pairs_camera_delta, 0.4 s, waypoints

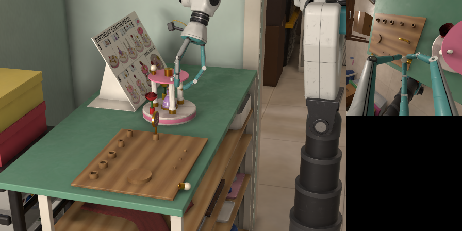R 21 -97 1832, -29 96 -3, 46 17 87, 17, tips 0 -14 199, 13 7 199, -13 8 198. Camera 813, -2 -92 -40

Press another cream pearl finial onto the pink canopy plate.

position x=+3 y=-77 z=+98 rotation rx=-22.3 ry=-4.0 rz=+15.1 grip=-15 thumb thumb_x=+0 thumb_y=+10 thumb_z=-3 index index_x=-13 index_y=-7 index_z=-4 middle middle_x=+14 middle_y=-9 middle_z=-5
